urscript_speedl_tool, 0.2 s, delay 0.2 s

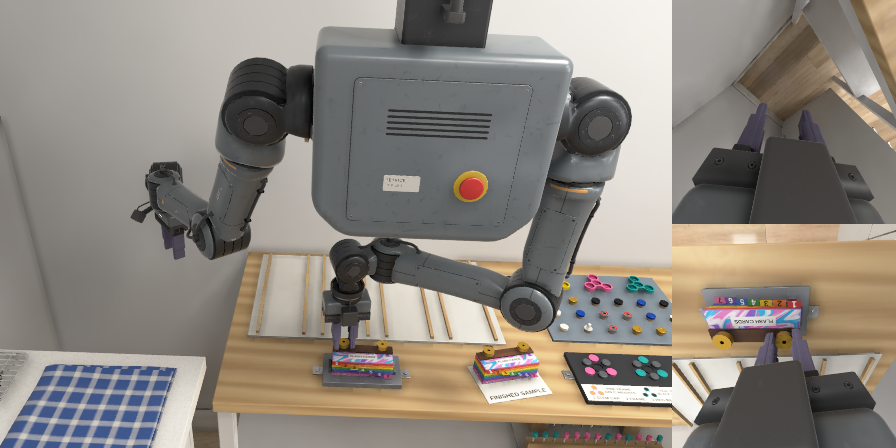R 56 854 962, 0 100 1, -99 0 -16, 24. L -381 841 1276, 0 100 0, 60 0 -80, 47. Base. Camera 1692, 2 51 86, 100 -5 0

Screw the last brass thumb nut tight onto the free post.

speedl(in_tool([0.003, 0.001, 0.000, 0.02, 0.00, 2.14]), a=5) # right
rq_move(218) # right
speedl(in_tool([0.000, 0.000, 0.000, 0.00, 0.00, 0.00]), a=5) # left
rq_move(127) # left
set_base([0.000, 0.000, 0.00])
